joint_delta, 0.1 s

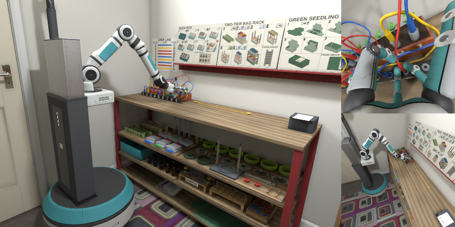R joints 20 36 112 133 36 23, 738 -118 851, 87 14 -48, -46 -14 -88, 22, tips 0 -18 132, 113 -37 129, 12 14 133, -12 14 133, -113 -37 129. Torso joints 563. Base. Camera -623 -1312 1173, 71 65 -27, 68 -74 2

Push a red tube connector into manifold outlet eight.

R496487495443444557485t500500500i500500500m478497487r521500490l500500500 B500500500
